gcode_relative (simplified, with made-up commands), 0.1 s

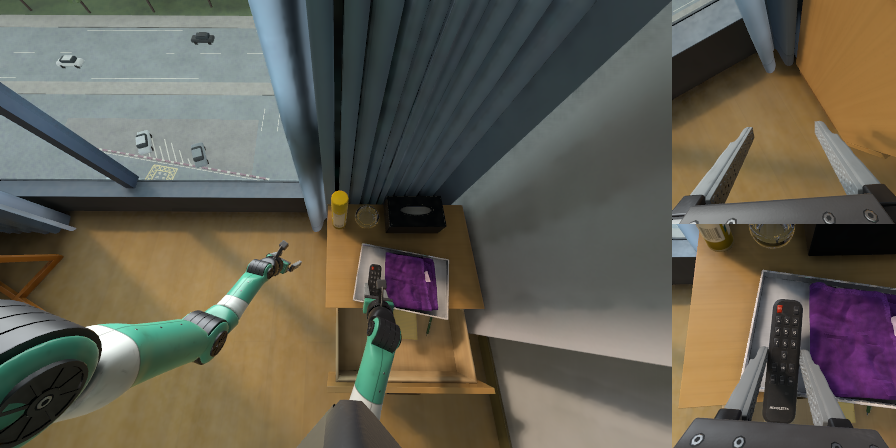R 382 5 247, 40 32 -86, 61 -79 0, 41. L 240 317 117, 37 14 -92, 36 -93 -1, 80. Base. Camera 239 40 1026, 25 26 -93, 72 -69 0

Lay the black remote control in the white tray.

T1 G91 G1 X4.9 Y5.0 Z-2.7 A-0.5 B0.2 C-0.1 S1.5
